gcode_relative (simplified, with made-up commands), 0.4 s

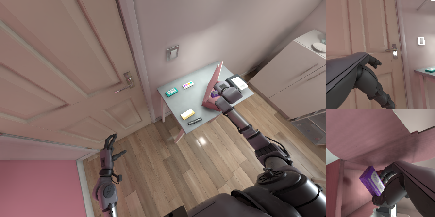R 464 -583 111, 2 -50 -87, 100 -4 5, 43, tips 15 17 124, 23 76 126, 5 75 125, -12 42 56, -28 39 51. L 401 174 113, 55 -56 -62, -79 -13 -59, 96, tips 15 12 123, 26 -105 124, 5 -106 125, -11 -40 66, -27 -38 60. Base. Camera 216 -25 782, 39 -17 -90, -41 -91 0

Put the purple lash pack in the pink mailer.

T1 G91 G1 X0.5 Y-0.8 Z-5.4 A0.0 B0.0 C0.0 S28.5
